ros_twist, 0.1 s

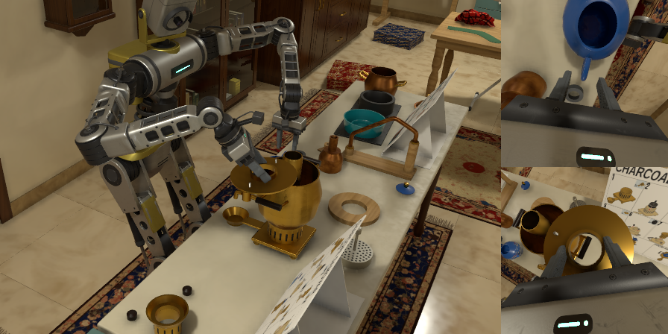R 546 -267 329, 53 38 -76, 58 -81 1, 68. L 378 258 94, -1 1 -100, -100 -2 1, 48. Base. Camera 1059 -1326 1056, -39 76 -52, 87 49 5

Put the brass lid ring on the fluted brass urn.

right_twist: {linear: {x: 0.014, y: 0.221, z: 0.065}, angular: {x: 0.00, y: -0.01, z: 0.06}}
right_gripper: {position: 0.058}
left_twist: {linear: {x: 0.000, y: 0.000, z: 0.000}, angular: {x: 0.00, y: 0.00, z: 0.00}}
left_gripper: {position: 0.048}
cmd_vel: {linear: {x: 0.000, y: 0.000}, angular: {z: 0.00}}
